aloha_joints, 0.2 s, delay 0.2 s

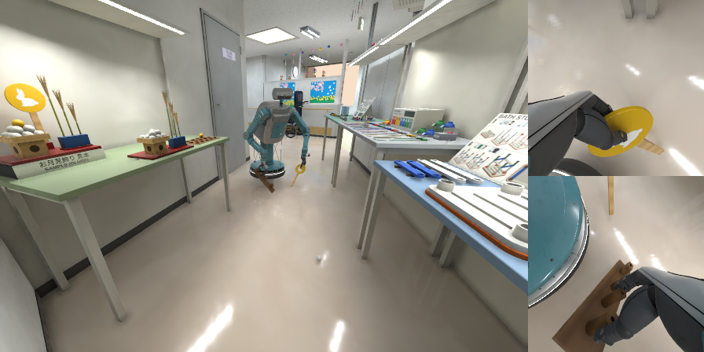R joints -15 13 -4 103 7 -61 -16, 187 -290 289, -56 -27 -78, 72 31 -63, 78, tips 14 4 125, 22 97 127, 4 95 126. L joints 54 38 -90 77 48 -46 150, 398 198 255, -2 -66 -75, 13 -75 65, 4, tips 15 -38 125, 21 -56 125, 4 -57 125. Torso joints 17. Base. Camera 1681 -1709 1036, -66 65 -37, 70 71 -1
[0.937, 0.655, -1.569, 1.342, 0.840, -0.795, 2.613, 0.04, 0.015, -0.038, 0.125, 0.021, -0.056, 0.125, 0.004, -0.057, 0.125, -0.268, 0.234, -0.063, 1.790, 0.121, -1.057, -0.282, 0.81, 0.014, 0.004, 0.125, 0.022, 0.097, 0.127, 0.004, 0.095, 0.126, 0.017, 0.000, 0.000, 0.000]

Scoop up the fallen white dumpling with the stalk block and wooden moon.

[0.938, 0.655, -1.569, 1.340, 0.843, -0.794, 2.609, 0.00, 0.018, -0.058, 0.117, 0.020, -0.043, 0.120, 0.005, -0.051, 0.122, -0.271, 0.232, -0.060, 1.799, 0.113, -1.068, -0.276, 0.66, 0.014, 0.018, 0.125, 0.021, 0.092, 0.128, 0.005, 0.086, 0.126, 0.017, 0.000, 0.000, 0.000]
